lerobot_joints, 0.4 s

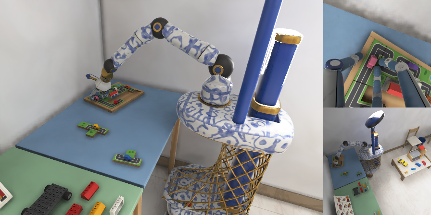R joints 9 63 18 77 116 -24 -25, 729 -16 783, 46 -14 -88, -25 -97 2, 32, tips 0 -45 147, 11 7 147, -11 7 147. Torso joints 534. Base. Camera 38 1006 1436, 23 -83 -51, -95 -31 7
{"j1.pos": 9.5, "j2.pos": 63.1, "j3.pos": 18.5, "j4.pos": 77.2, "j5.pos": 115.9, "j6.pos": -24.4, "j7.pos": -25.0, "grip.pos": 22, "thumb_x.pos": 0.0, "thumb_y.pos": -45.1, "thumb_z.pos": 146.7, "index_x.pos": 11.3, "index_y.pos": 6.9, "index_z.pos": 146.9, "middle_x.pos": -11.3, "middle_y.pos": 6.8, "middle_z.pos": 146.7, "t1.pos": 534.1, "forward.pos": 0.0, "left.pos": 0.0, "turn_left.pos": 0.0}

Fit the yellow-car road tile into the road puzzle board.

{"j1.pos": 9.8, "j2.pos": 56.7, "j3.pos": 20.7, "j4.pos": 82.8, "j5.pos": 116.6, "j6.pos": -25.9, "j7.pos": -24.8, "grip.pos": 22, "thumb_x.pos": 0.0, "thumb_y.pos": -46.0, "thumb_z.pos": 146.7, "index_x.pos": 11.4, "index_y.pos": 7.1, "index_z.pos": 146.9, "middle_x.pos": -11.4, "middle_y.pos": 7.0, "middle_z.pos": 146.7, "t1.pos": 534.1, "forward.pos": -0.1, "left.pos": 0.0, "turn_left.pos": 0.0}
